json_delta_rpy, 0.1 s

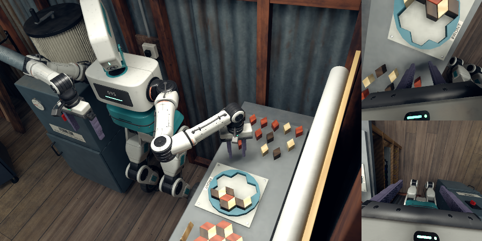R 370 42 1174, 0 0 -100, 0 -100 0, 128. L 100 576 944, 1 1 -100, 50 -87 0, 46. Base. Camera 877 923 2073, -55 -43 -71, -47 87 -16

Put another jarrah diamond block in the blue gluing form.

{"left": {"position": {"x": -22.2, "y": -4.3, "z": -0.5}}}
